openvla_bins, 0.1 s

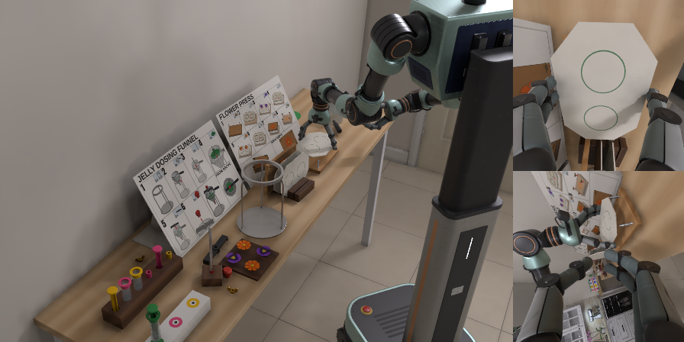R 435 -201 2244, -92 37 -12, 26 82 52, 16, tips 0 -17 146, 12 16 146, -12 16 147. L 240 -119 2255, -3 82 56, 85 31 -41, 126, tips 0 78 144, 12 -66 147, -12 -66 147. Base. Camera 1229, 1 -83 -56

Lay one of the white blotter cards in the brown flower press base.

128 128 128 128 128 128 33 128 128 128 128 128 128 128 128 128 127 135 131 128 128 128 226 128 128 128 128 128 128 128 128 128 128 128 128
